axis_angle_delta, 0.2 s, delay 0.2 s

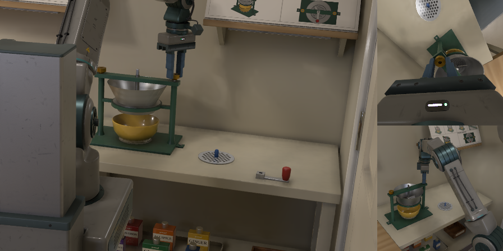R 634 -164 1044, 0 1 -100, -77 64 0, 27. Camera -1149 -337 1468, 95 7 -31, 9 -99 6

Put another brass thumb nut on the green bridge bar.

position: -0.1 -0.4 -0.3; rotation: -0.01 0.01 -1.00 53.5; gripper: 0.0
